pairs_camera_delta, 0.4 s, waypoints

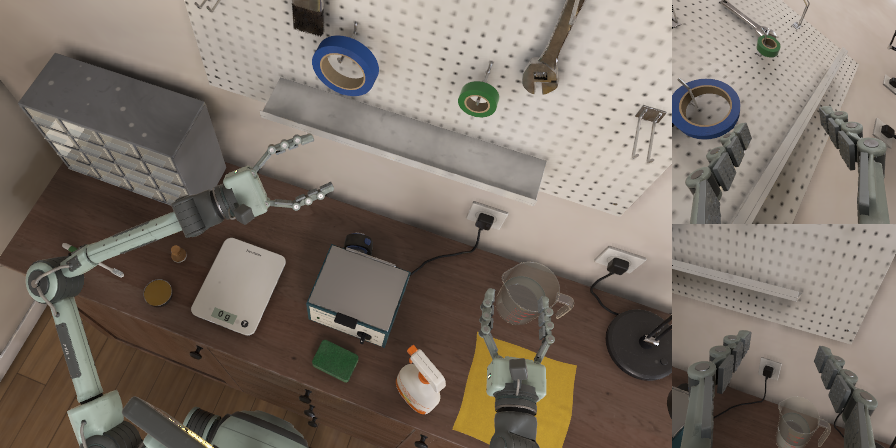R 310 135 1042, 15 -86 49, 99 14 -6, 78. L -35 -107 1084, 93 -38 -2, 37 88 30, 83. Camera 1442, 0 -42 -91

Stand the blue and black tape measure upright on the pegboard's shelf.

R: position x=+0 y=+0 z=+1 | L: position x=+13 y=+55 z=+127 rotation rx=-17.8 ry=-8.1 rz=+16.1 grip=-31
